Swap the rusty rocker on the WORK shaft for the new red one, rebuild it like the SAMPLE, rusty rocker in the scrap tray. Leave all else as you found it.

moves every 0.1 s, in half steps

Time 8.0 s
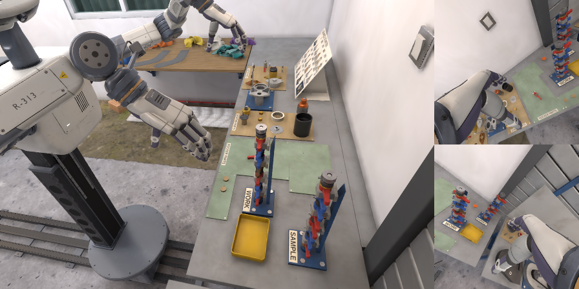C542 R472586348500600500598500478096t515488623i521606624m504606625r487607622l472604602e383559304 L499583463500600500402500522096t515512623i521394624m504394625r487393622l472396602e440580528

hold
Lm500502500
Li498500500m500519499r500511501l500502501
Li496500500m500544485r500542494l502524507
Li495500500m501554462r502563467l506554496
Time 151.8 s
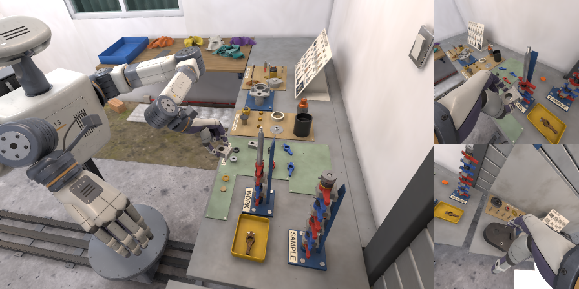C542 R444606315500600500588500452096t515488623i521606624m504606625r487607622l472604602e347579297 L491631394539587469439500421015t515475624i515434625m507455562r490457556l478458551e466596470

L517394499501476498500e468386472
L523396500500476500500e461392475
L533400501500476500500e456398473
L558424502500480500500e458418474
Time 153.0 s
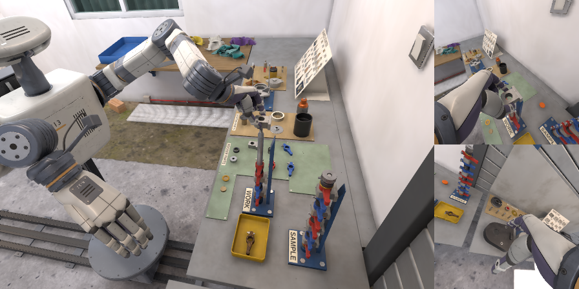C542 R444606315500600500588500452096t515488623i521606624m504606625r487607622l472604602e347579297 L520609395545587479457500410015t515475624i515434625m507455562r490457556l478458551e455570458

hold
hold
L501512502500498500500
L501524502500494500500
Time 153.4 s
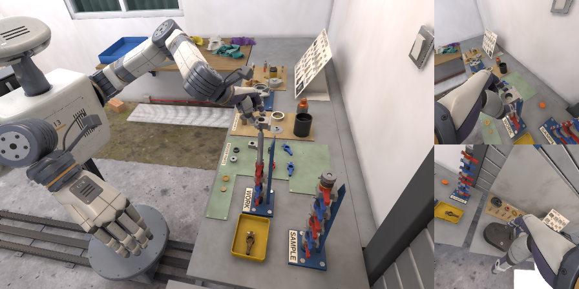C542 R444606315500600500588500452096t515488623i521606624m504606625r487607622l472604602e347579297 L520610395545587479458500409015t515475624i515434625m507455562r490457556l478458551e456570458

L501538502
L500544500
L499554502
L499562502
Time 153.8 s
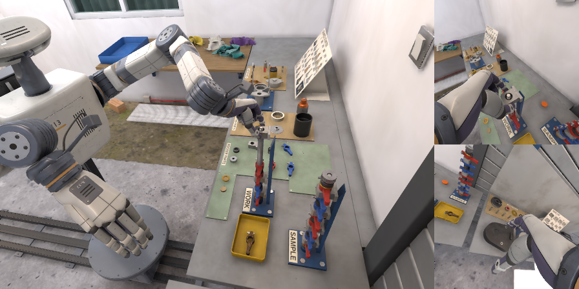C542 R444606315500600500588500452096t515488623i521606624m504606625r487607622l472604602e347579297 L521620395546587480459500409015t515475624i515434625m507455562r490457556l478458551e458574458

L499572502e512526501
L500580500e511528499
L500582500e513534499
L500582500e513536497
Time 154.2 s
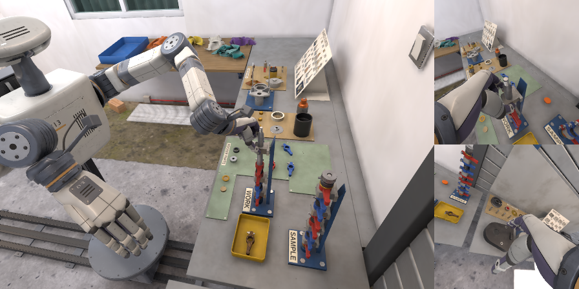C542 R444606315500600500588500452096t515488623i521606624m504606625r487607622l472604602e347579297 L521637395546587480459500409015t515475624i515434625m507455562r490457556l478458551e460581457

L500574500e510532494
L500562500e507528496
L500542500e505520497
L500524500
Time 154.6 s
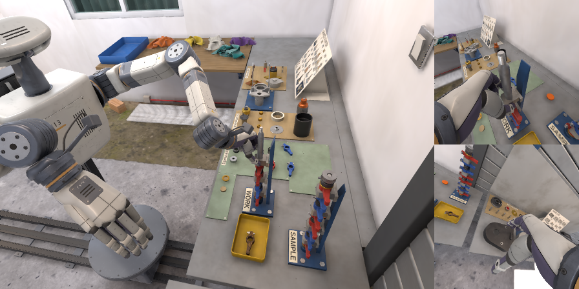C542 R444606315500600500588500452096t515488623i521606624m504606625r487607622l472604602e347579297 L521648395546587480459501409015t515475624i515434625m507455562r490457556l478458551e462586456

L500510500
hold
hold
hold
Lt501490498i501509498
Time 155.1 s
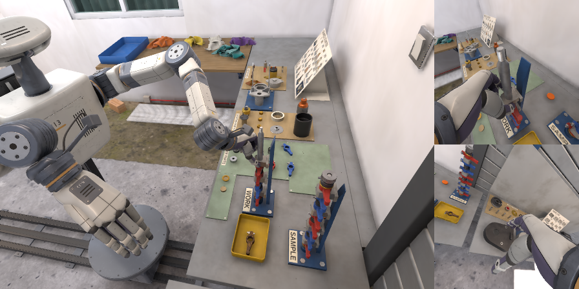C542 R444606315500600500588500452096t515488623i521606624m504606625r487607622l472604602e347579297 L521649395546587480459501409015t515475624i515434625m507455562r490457556l478458551e462587456

Lt500501500i500501500
Lt500502500i500498500
Lt500504500i500496500
Lt500510500i500489500m500501503r500501502l500501501
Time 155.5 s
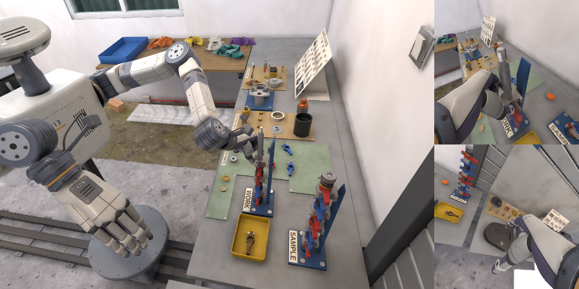C542 R444606315500600500588500452096t515488623i521606624m504606625r487607622l472604602e347579297 L521649395546587480459501409020t515478624i515430625m507455562r490458556l478458551e462587456

Lt500509500i500489500m500501506r500502506l500500503
Lt500506500m500500507r500501505l500501503
Lm500500506l501502506
Lm500500505r500500502
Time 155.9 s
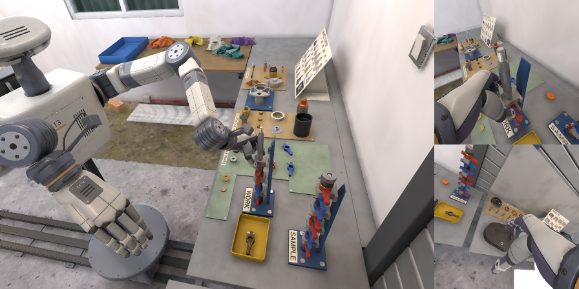C542 R444606315500600500588500452096t515488623i521606624m504606625r487607622l472604602e347579297 L521649395546587480459501409033t515486624i515421625m507456570r490459561l478460556e462587456

Lm500501504r500500502l500500503
Lr500500502l500500502
Lr500500502
L495490503r500500502
L486474506r500500502
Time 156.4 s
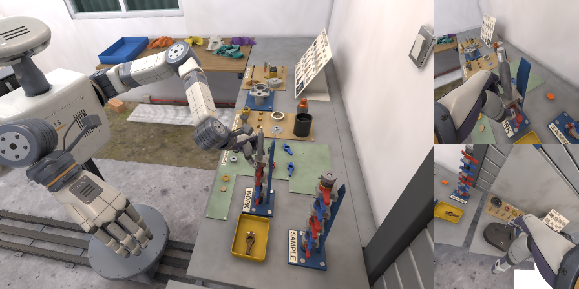C542 R444606315500600500588500452096t515488623i521606624m504606625r487607622l472604602e347579297 L520648395546587480459501409032t515486624i515421625m507457574r490459564l478461559e462587456

L473462513498506499500
L462456518500516500500r500501501
L462466531500526500500m500500501
L472484542500530500500e495474584
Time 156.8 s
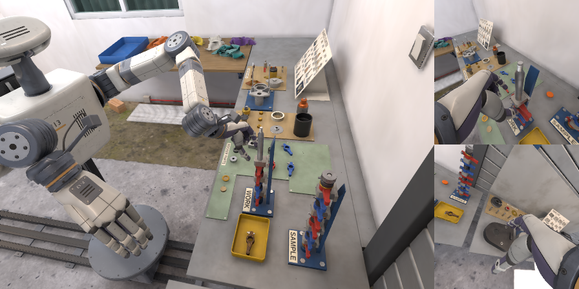C542 R444606315500600500588500452096t515488623i521606624m504606625r487607622l472604602e347579297 L514640399544586475450500413032t515486624i515421625m507457574r490460566l478461559e462581466

L496508557499526502500e497490586
L529530568499516502500e503516580
L554546575e511550574
L562552575500500500500
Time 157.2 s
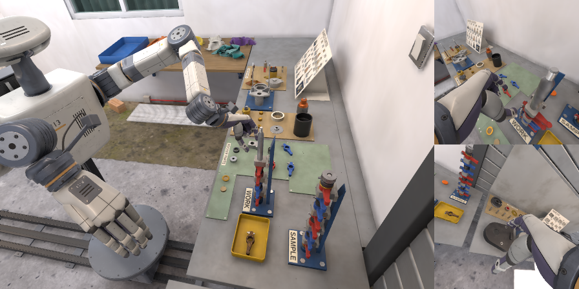C542 R443606315500600500588500452096t515488623i521606624m504606625r487607622l472604602e347579297 L517645412540587470440500420032t515486624i515421625m507457574r490460566l478461559e462584483

L563552574500496500500
L561548573
L559548572500496500500e500544544
L561550573e499546539
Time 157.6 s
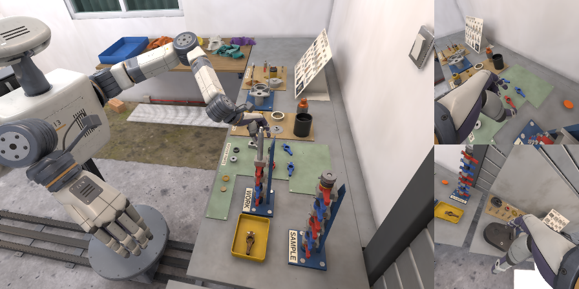C542 R444606315500600500588500452096t515488623i521606624m504606625r487607622l472604602e347579297 L530656427540587471441500419032t515486624i515421625m507457574r490460566l478461559e463593493

L563550574501496498500e497536532
L563550574
L563548574500498500500
L561550573500496500500
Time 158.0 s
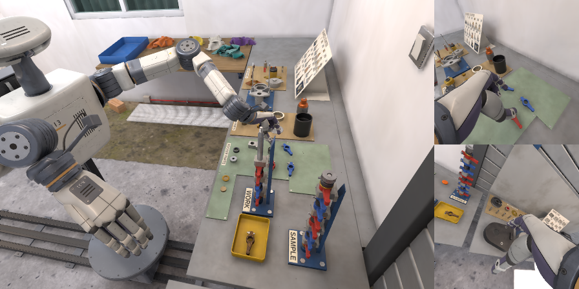C542 R444606315500600500588500452096t515488623i521606624m504606625r487607622l472604602e347579297 L543666443541587472443500418032t515486624i515421625m507457574r490460566l478461559e462600499

L561548573e500524508
L561550573
L558552568500498500500
L548562557500496500500
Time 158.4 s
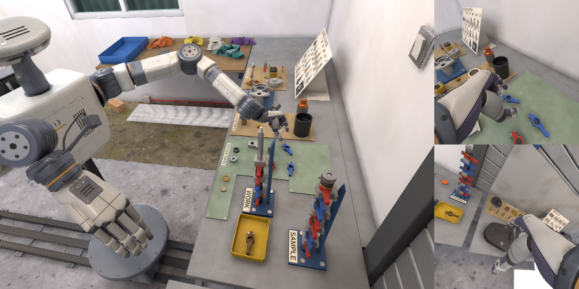C542 R444606315500600500588500452096t515488623i521606624m504606625r487607622l472604602e347579297 L556677458541587472444500417032t515486624i515421625m507457574r490460566l478461559e463606500

L538570544
L524574527e509538474
L512568516
L505554505
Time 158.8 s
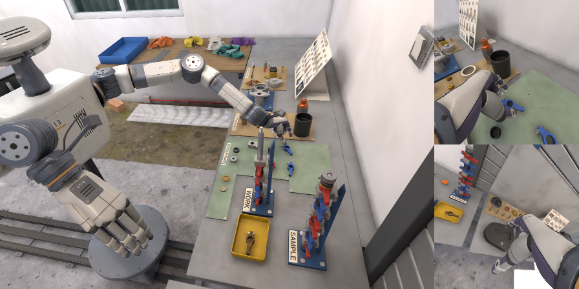C542 R444606315500600500588500452096t515488623i521606624m504606625r487607622l472604602e347579297 L562691464541587473445500416032t515486624i515421625m507457574r490460566l478461559e464614496

L501536502
L501516498
hold
hold
hold
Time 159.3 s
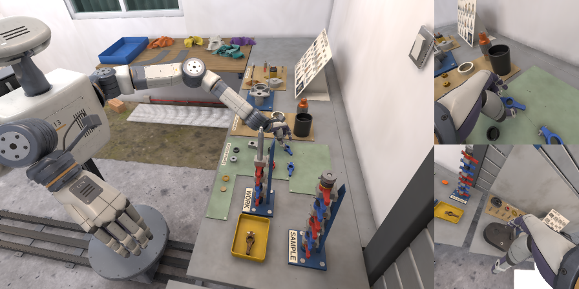C542 R444606315500600500588500452096t515488623i521606624m504606625r487607622l472604602e347579297 L562696465542587473445500416032t515486624i515421625m507457574r490460566l478461559e464617494

L500512500t500495500i500505500
L501524498
L501532498500502500500t500495500i500505500
L501530498t500496500i500504500
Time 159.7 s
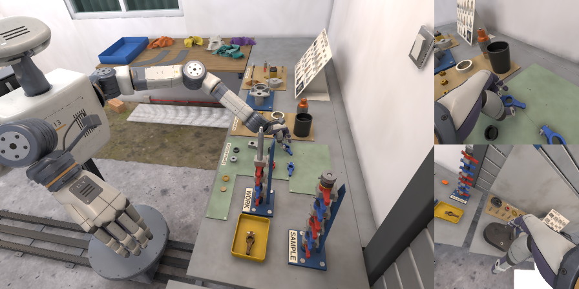C542 R444606315500600500588500452096t515488623i521606624m504606625r487607622l472604602e347579297 L562700465542587473445500416025t515482624i515425625m507457574r490460566l478461559e464620492

L500522500t500496500i500504500
L500514500t500496500i500504500
L500506500t500496500i500504500
L500504500t500496500i500504500
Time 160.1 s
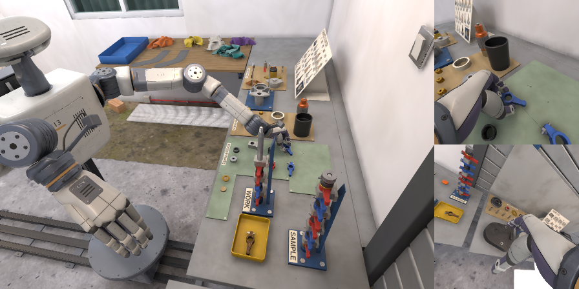C542 R444606315500600500588500452096t515488623i521606624m504606625r487607622l472604602e347579297 L562703464542587472445500417018t515477624i515430625m507457574r490460566l478461559e464622491

Lt500496500i500504500
Lt500496500i500504500
Lt500496500i499500500
Lt500497499i500503499
Lt500491497i501511497m500500498r500499498l501500499
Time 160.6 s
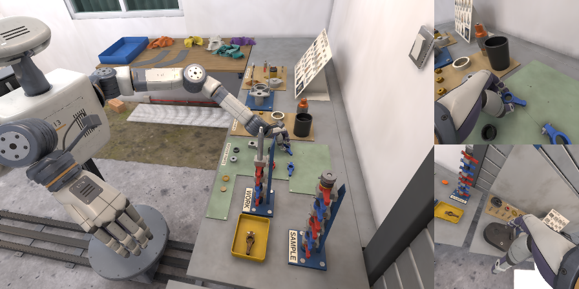C542 R444606315500600500588500452096t515488623i521606624m504606625r487607622l472604602e347579297 L562703464542587472445500417013t515473625i515432625m507457574r490460566l478461559e464622491

Lt501485496i503518495m500500497r500500497l501500497
Lt502483495i503518494m500500497r500500497
L500496500t502482495m500500497r500500497l501500497
L500478500i502517495m500500497r500500497
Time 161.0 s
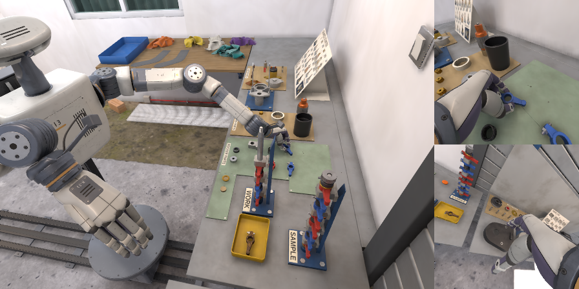C542 R444606315500600500588500452096t515488623i521606624m504606625r487607622l472604602e347579297 L562703465541587472445500417011t515472624i516436625m507457571r490460562l479461556e464622491

L500454500t501485496i501513496m500500497r500500497l500500498e500468516
L497426495500502500500t501491498i501508498m500500497r500500497l500500498e499452525
L491404487500504500500i501507498m500500497l500500498e495440534
L484392475500508500500t501489498i501509498m500500497r500499497l500499498
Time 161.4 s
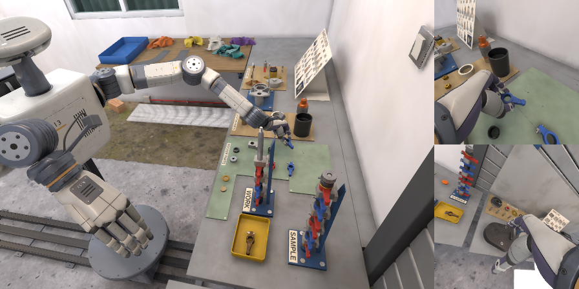C542 R444606315500600500588500452096t515488623i521606624m504606625r487607622l472604602e347579297 L561690463541587472444500417012t515472624i515435625m507457567r490460559l479460553e464613496

L479396465500510500500t502488497i502511497m500500497
L473400455500514500500t501486496i502514496l500499499
L471404448500516500500t502485495i503516495m500499498r500499499l500499499e490452520
L469406446500516500500t502483495i503518495e489454516
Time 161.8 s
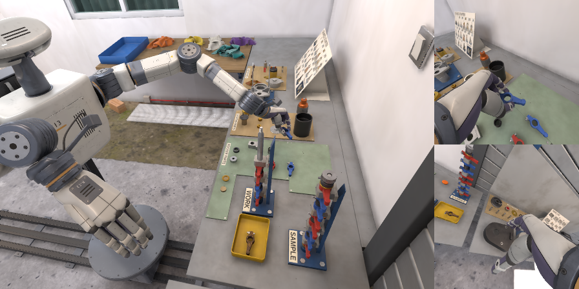C542 R444606315500600500588500452096t515488623i521606624m504606625r487607622l472604602e347579297 L556669455539587468436500423011t515472624i515435625m507456564r490459557l478459552e461603502

L468406443500516500500r499499499l500499499e491456510
L466408445499516502500m500499499r499498499e492464508
L468404443499518502500i502517494e490462506
L468404445500518500500e491462502
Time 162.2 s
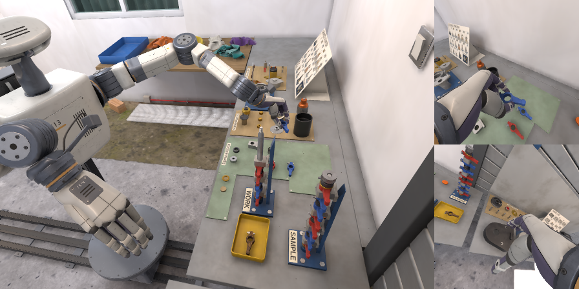C542 R444606315500600500588500452096t515488623i521606624m504606625r487607622l472604602e347579297 L549650443534587464428500431011t515472624i516435625m507455563r490457556l478458551e460595504

L468406445500516500500e493462496
L468406443500516500500e494462490
L468406443500518500500e495464488
L469408446500518500500e494462486
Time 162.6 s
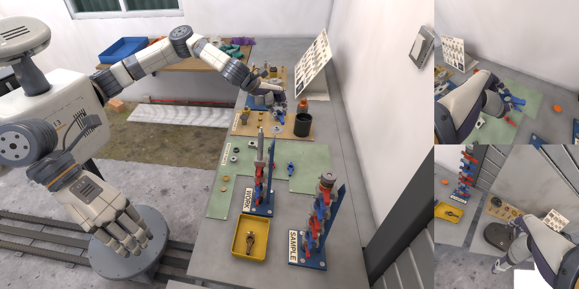C542 R444606315500600500588500452096t515488623i521606624m504606625r487607622l472604602e347579297 L542630431530587460420500440012t515472624i515435625m507455562r490457556l478458551e458587503

L468406445500516500500
L467410441500516500500
L462414435498514499500
L456438426500512500500e499466460
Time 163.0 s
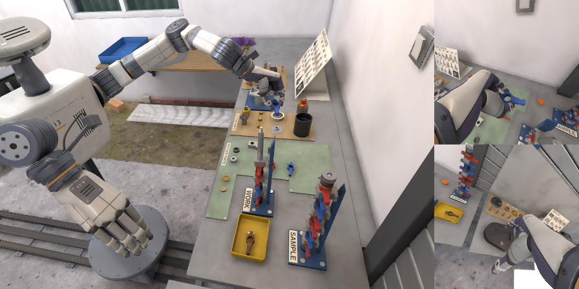C542 R444606315500600500588500452096t515488623i521606624m504606625r487607622l472604602e347579297 L535612419526587457414500449012t515472624i515435625m507455562r490457556l478458551e457580498

L450462413500508500500e501468451
L447486408e504474443
L448502411e504482443
L462514435e504492455
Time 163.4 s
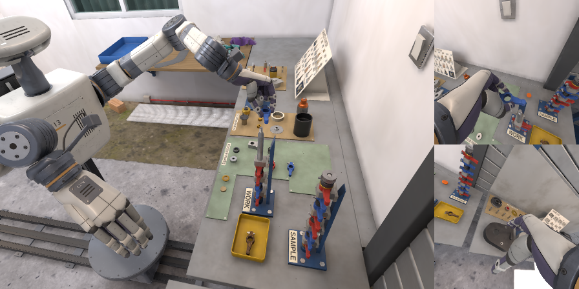C542 R444606315500600500588500452096t515488623i521606624m504606625r487607622l472604602e347579297 L524607401524587456412501452012t515472624i515435625m507455562r490457556l478458551e458574486

L474514458499502502500e504498470
L489508480
hold
L499500502
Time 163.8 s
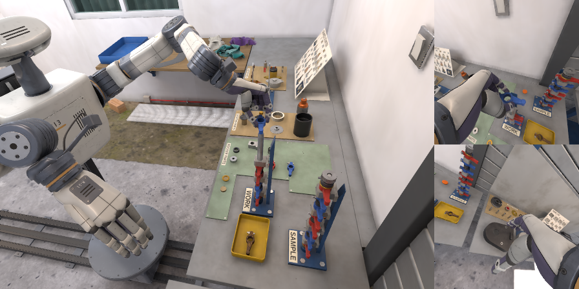C542 R444606315500600500588500452096t515488623i521606624m504606625r487607622l472604602e347579297 L521609395523587456412500453012t515472624i515435625m507455562r490457556l478458551e458574482

L499500502
hold
L500500500500504500500
L502502499500508500500
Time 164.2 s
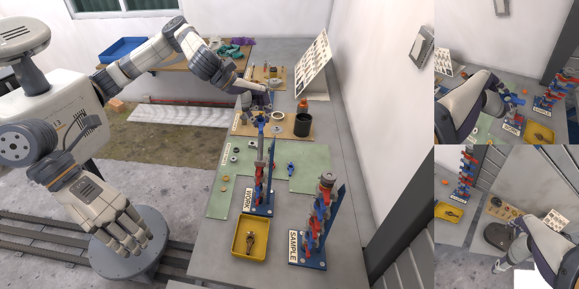C542 R444606315500600500588500452096t515488623i521606624m504606625r487607622l472604602e347579297 L521609395523587456411500454012t515472624i515435625m507455562r490457556l478458551e458574483

L502504499500510500500
L502504499500510500500
L501504498500512500500
L501504498500510500500
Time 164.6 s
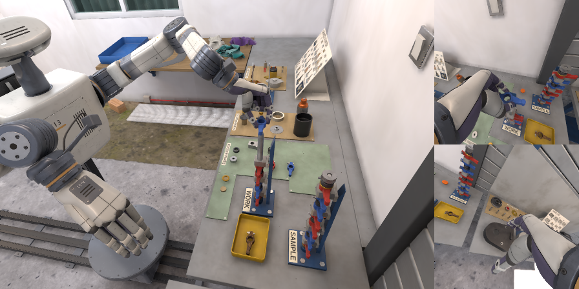C542 R444606315500600500588500452096t515488623i521606624m504606625r487607622l472604602e347579297 L521610394519587454408500461012t515472624i515435625m507455562r490457556l478458551e459576485

L500516500500508500500
L500530500
L500542500
L502548501e505514504
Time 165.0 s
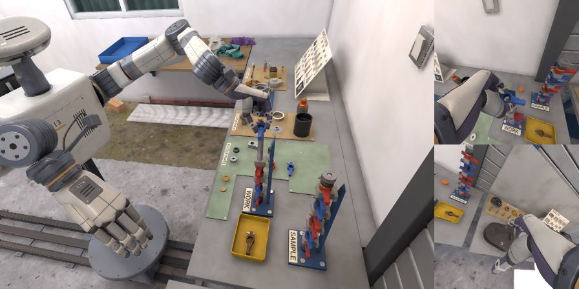C542 R444606315500600500588500452096t515488623i521606624m504606625r487607622l472604602e347579297 L521616394518587454407500464012t515472624i515435625m507455562r490457556l478458551e460579486

L500560500e505516504
L500572500e508522502
L500580500
L500578500
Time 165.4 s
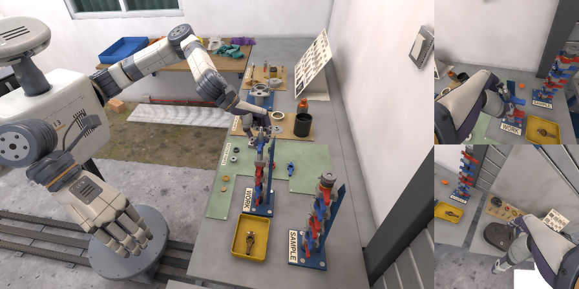C542 R444606315500600500588500452096t515488623i521606624m504606625r487607622l472604602e347579297 L521628394518587454407500464012t515472624i515435625m507455562r490457556l478458551e462583486

L500572500
L499560502
L500540500
L500522500e501502498
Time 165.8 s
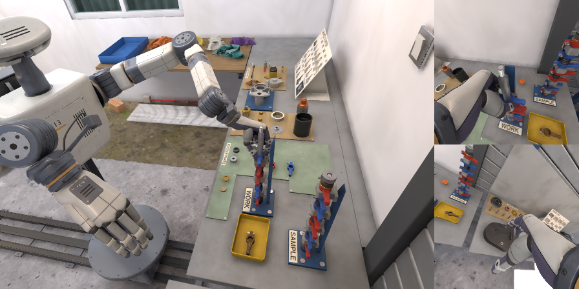C542 R444606315500600500588500452096t515488623i521606624m504606625r487607622l472604602e347579297 L521642394518587453407500464012t515472624i515436625m507455562r490457556l478458551e463589486

L498510499
L498502499
hold
hold
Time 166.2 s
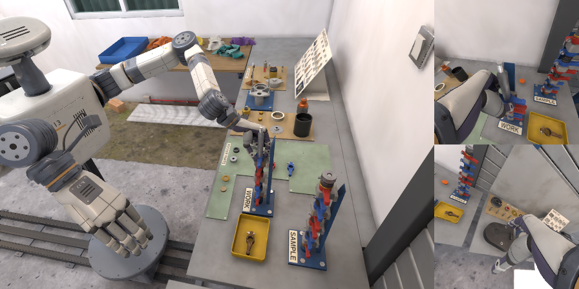C542 R444606315500600500588500452096t515488623i521606624m504606625r487607622l472604602e347579297 L521644394518587454407500464012t515472624i515436625m507455562r490457556l478458551e463589486

Lt501487496i502512496
Lt500496499i500504499
Lt500501500i500499500
Lt500503500i500497500
Lt500505500i500495500
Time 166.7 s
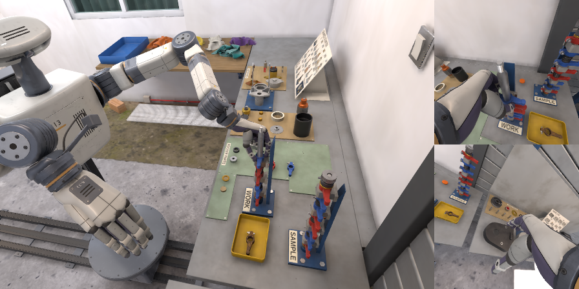C542 R444606315500600500588500452096t515488623i521606624m504606625r487607622l472604602e347579297 L521644394518587454407500464016t515475624i515433625m507455562r490457556l478458551e463589486

Lt500512500i500488500m500501505r500502504l501502504
Lt500509500i500490500m500502507r500501504l500501503
Lm499502507r500502507l501502506
Li500493501m499500506r500500504l500501503
